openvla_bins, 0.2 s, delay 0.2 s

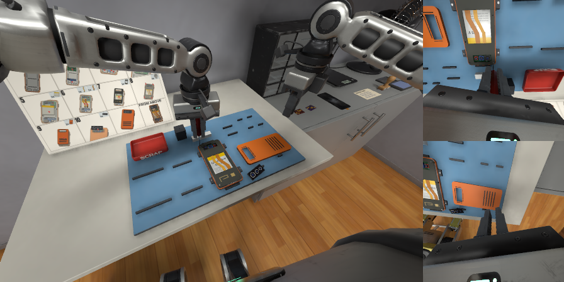R 223 -86 438, 0 68 74, 70 -52 48, 11. L -38 -24 459, 0 68 73, -99 11 -11, 12. Base. Head -15 47. Camera 405, 0 -68 -74

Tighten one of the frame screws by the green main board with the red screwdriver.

128 128 128 128 128 128 25 128 128 128 128 72 67 0 128 128 128 128 128
